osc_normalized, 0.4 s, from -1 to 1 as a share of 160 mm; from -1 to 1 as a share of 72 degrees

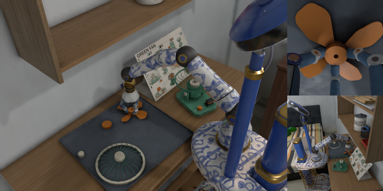R 568 236 32, -1 -1 -100, -57 -82 1, 33, tips 0 -28 146, 23 17 147, -15 9 144. Base. Camera -499 849 1190, 64 -41 -65, -58 -82 -4

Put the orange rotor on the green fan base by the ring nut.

[0.000, 0.001, 0.034, 0.000, 0.000, 0.000, 0.75, 0.000, -0.015, 0.007, 0.027, -0.002, 0.009, -0.026, 0.016, 0.013, 0.000, 0.000, 0.000]
